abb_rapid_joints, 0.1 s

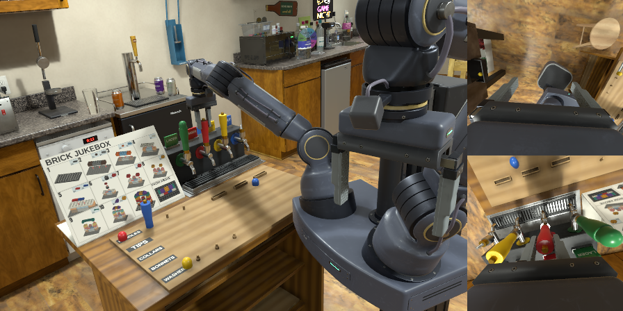R joints 29 42 -82 57 45 89 168, 255 -705 235, 0 0 -100, 98 20 0, 33. L joints -18 -5 -21 79 -22 104 17, 331 369 429, 0 0 -100, 42 -91 0, 110. Torso joints 514. Base. Camera 631 677 674, -31 -87 -38, -93 36 -8
T_ROB_R: MoveAbsJ [29.3,42.2,-82.4,56.6,45.1,89.4,167.6], vmax, fine, tool0;
T_ROB_R: g_MoveTo 32.8;
T_ROB_L: MoveAbsJ [-18.2,-5.2,-21.0,79.1,-22.4,103.9,16.6], vmax, fine, tool0;
T_ROB_L: g_MoveTo 110.0;
Set_torso [514.1];
Set_base [0.0,0.0,0.0];

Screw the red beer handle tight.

T_ROB_R: MoveAbsJ [29.9,40.7,-79.1,56.3,42.6,88.4,152.8], vmax, fine, tool0;
T_ROB_R: g_MoveTo 46.7;
Set_base [0.0,-0.1,0.0];
